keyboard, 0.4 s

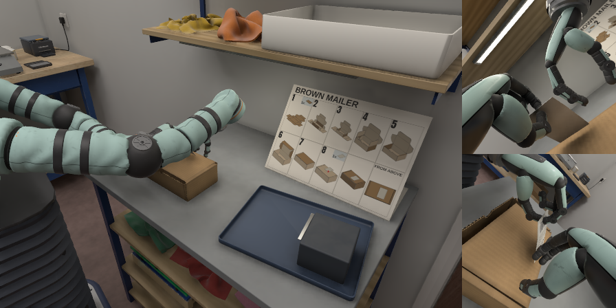R -98 497 828, -6 100 -1, -71 -3 70, 33, tips 13 17 104, 17 61 105, 3 64 105. L -168 478 858, 48 69 54, -39 72 -57, 0, tips 14 -34 90, 16 -42 92, 5 -37 53. Base. Camera 1415, 0 52 85, 100 1 0

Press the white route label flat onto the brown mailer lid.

R> w3 x13 thumb 1 5 -1 index 0 -4 -1 middle 0 -4 0 L> a8 f18 s12 k4 q2 j3
